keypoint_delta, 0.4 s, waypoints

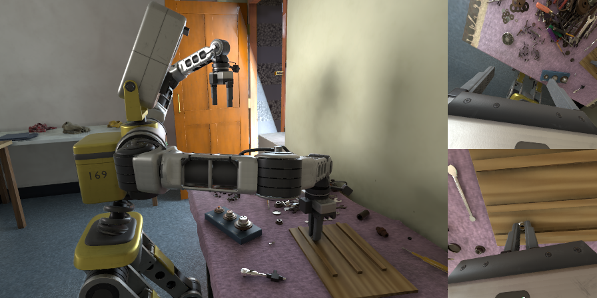R 247 449 711, 0 100 0, 27 0 -96, 12. L -11 100 1111, 0 100 0, 50 0 -87, 110. Base. Camera 472, -1 25 97, 100 4 0

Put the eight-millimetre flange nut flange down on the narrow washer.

R495466502503501489497501512 L500500500 B500500500
